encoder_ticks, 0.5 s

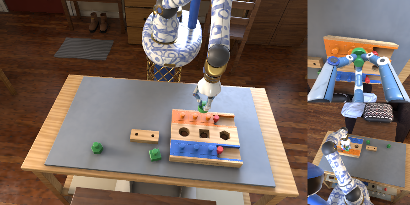R joints -50 45 -41 91 33 57 -68, 530 193 133, 0 0 -100, 40 92 -1, 12, tips 0 -13 145, 12 7 145, -12 7 145. Torso joints 536. Base. Camera 1152 31 843, -65 -6 -76, -9 100 1
1476,2558,1579,3088,2428,2696,1278,12,0,-13,145,12,7,145,-12,7,145,536,0,0,2048

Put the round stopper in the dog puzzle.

1655,2665,1604,2883,2431,2777,1197,0,0,5,134,-12,-7,128,11,-7,128,536,0,0,2048
